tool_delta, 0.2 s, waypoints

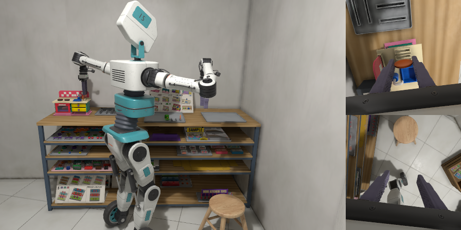R 203 325 1489, 0 100 0, 17 0 -99, 70. L -758 377 2093, 0 100 -1, 9 -1 -100, 44. Base. Camera 565, 1 26 97, 100 -2 0

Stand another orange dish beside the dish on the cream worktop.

R500500500 L501499515500500501490 B500500500
